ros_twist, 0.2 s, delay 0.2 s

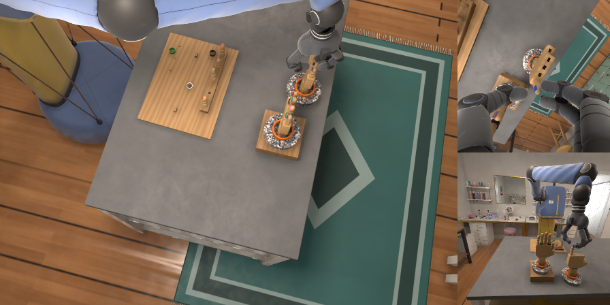R 1018 -166 1053, 7 1 -100, 91 41 7, 21, tips 0 -22 158, 15 21 160, -15 21 160. Base. Camera 884 -808 2147, -5 29 -96, 98 20 1

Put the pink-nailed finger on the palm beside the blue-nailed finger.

twist: {linear: {x: -0.255, y: 0.081, z: -0.075}, angular: {x: -0.03, y: -0.01, z: 0.01}}
gripper: {position: 0.023}
thumb: {thumb_x: 0.000, thumb_y: 0.000, thumb_z: 0.000}
index: {index_x: 0.000, index_y: 0.000, index_z: 0.000}
middle: {middle_x: 0.000, middle_y: 0.000, middle_z: 0.000}
cmd_vel: {linear: {x: 0.000, y: 0.000}, angular: {z: 0.00}}
